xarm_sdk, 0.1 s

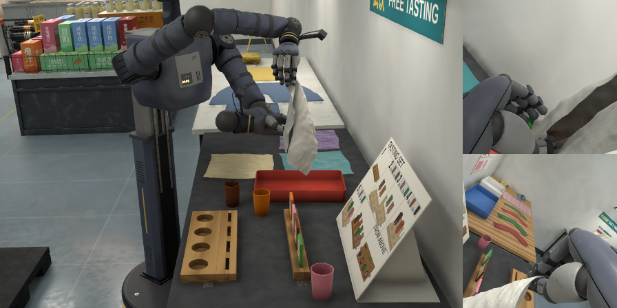R 599 -60 413, 21 -37 -90, 45 -78 43, 0, tips 15 40 125, 22 48 125, 4 48 126, -12 47 121, -28 49 109. L 585 -17 252, 98 0 -17, 0 -100 0, 31, tips 15 -23 124, 21 -68 126, 4 -69 125, -13 -69 122, -28 -73 109. Base. Camera 1505 -1403 785, -61 71 -35, 77 64 -4
right.set_servo_cartesian([599.4, -59.7, 413.1, 154.6, 0.0, 30.0])
right.set_gripper_position(0)
right.move_thumb(14.8, 39.8, 125.2)
right.move_index(21.6, 48.5, 125.0)
right.move_middle(4.1, 48.4, 126.4)
right.move_ring(-12.4, 46.7, 121.3)
right.move_little(-27.8, 49.1, 108.7)
left.set_servo_cartesian([584.6, -16.7, 252.0, -179.6, -80.0, -0.6])
left.set_gripper_position(273)
left.move_thumb(15.4, -22.7, 124.4)
left.move_index(20.9, -67.9, 125.7)
left.move_middle(3.9, -69.2, 125.4)
left.move_ring(-12.9, -68.5, 121.8)
left.move_little(-27.6, -73.1, 109.3)
base.move(0.0, 0.0, 0.0)

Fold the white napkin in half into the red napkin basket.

right.set_servo_cartesian([599.4, -59.7, 413.2, 154.6, 0.0, 30.0])
right.move_thumb(17.2, 61.3, 116.6)
right.move_index(20.0, 38.6, 120.9)
right.move_middle(4.6, 42.0, 122.8)
right.move_little(-27.8, 49.5, 109.2)
left.set_servo_cartesian([584.6, -16.6, 252.0, -179.7, -80.0, -0.6])
left.set_gripper_position(197)
left.move_thumb(15.4, -26.7, 124.4)
left.move_index(20.9, -61.8, 125.7)
left.move_middle(3.9, -64.1, 125.5)
left.move_ring(-12.8, -62.5, 121.8)
left.move_little(-27.6, -68.0, 109.3)
base.move(0.3, 0.0, 0.0)
